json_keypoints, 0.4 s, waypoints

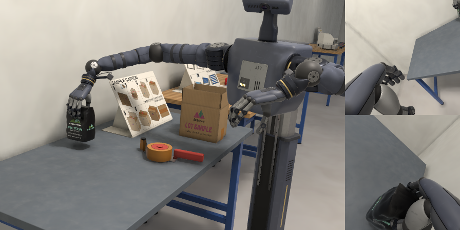R 519 -594 932, 0 0 -100, 90 43 0, 50, tips 16 13 125, 21 77 126, 4 78 126, -13 81 122, -28 81 109. L 483 271 1114, 19 -16 -97, -74 63 -25, 63, tips 15 -8 124, 21 -86 125, 4 -86 125, -12 -87 122, -28 -88 109. Base. Camera 1401 962 1446, -65 -71 -27, -75 66 7
{"right": {"points": [519.5, -594.5, 1052.2, 487.8, -609.2, 932.2, 550.8, -579.0, 932.2], "thumb": [16.5, 12.6, 124.7], "index": [20.8, 77.1, 125.7], "middle": [4.2, 77.9, 126.0], "ring": [-12.9, 80.8, 121.6], "little": [-28.2, 81.4, 109.0]}, "left": {"points": [459.4, 290.9, 1230.1, 452.2, 297.0, 1103.6, 513.2, 245.3, 1124.6], "thumb": [15.0, -8.0, 124.3], "index": [21.2, -85.9, 125.5], "middle": [4.2, -85.6, 125.4], "ring": [-12.2, -86.7, 121.8], "little": [-27.7, -88.3, 109.1]}, "base": [0.0, 0.0, 0.000]}

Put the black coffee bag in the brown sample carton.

{"right": {"points": [510.9, -569.6, 1152.5, 485.6, -581.5, 1032.5, 536.2, -557.3, 1032.5], "thumb": [15.4, 24.7, 123.7], "index": [20.8, 71.1, 124.7], "middle": [4.4, 72.9, 125.0], "ring": [-12.7, 79.7, 121.5], "little": [-27.8, 80.3, 109.1]}, "left": {"points": [458.0, 292.4, 1230.1, 451.1, 298.2, 1103.6, 511.7, 246.9, 1124.7], "thumb": [15.3, -7.7, 124.4], "index": [21.2, -86.1, 125.5], "ring": [-12.2, -87.0, 121.7], "little": [-27.7, -88.1, 109.3]}}
